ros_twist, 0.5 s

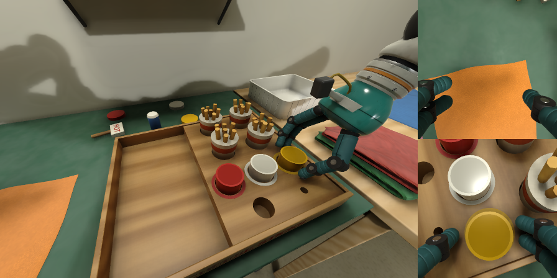R 318 -258 59, 12 43 -90, 96 -28 0, 63, tips 0 -40 145, 12 38 147, -12 42 147. L 458 271 152, 17 -4 -99, -26 -97 0, 77, tips 0 48 145, 12 -46 146, -12 -46 146. Base. Head -20 40. Camera 188 -29 271, 72 -26 -64, -34 -94 0

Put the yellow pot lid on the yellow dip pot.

right_twist: {linear: {x: 0.001, y: -0.023, z: 0.100}, angular: {x: 0.00, y: 0.00, z: 0.00}}
right_gripper: {position: 0.069}
right_thumb: {thumb_x: 0.000, thumb_y: -0.007, thumb_z: 0.000}
right_index: {index_x: 0.000, index_y: 0.008, index_z: 0.000}
right_middle: {middle_x: 0.000, middle_y: 0.003, middle_z: -0.001}
left_twist: {linear: {x: 0.000, y: 0.000, z: 0.000}, angular: {x: 0.00, y: 0.00, z: 0.00}}
left_gripper: {position: 0.077}
left_thumb: {thumb_x: 0.000, thumb_y: 0.000, thumb_z: 0.000}
left_index: {index_x: 0.000, index_y: 0.000, index_z: 0.000}
left_middle: {middle_x: 0.000, middle_y: 0.000, middle_z: 0.000}
cmd_vel: {linear: {x: 0.000, y: 0.000}, angular: {z: 0.000}}
head: {pan: 0.00, tilt: 0.00}
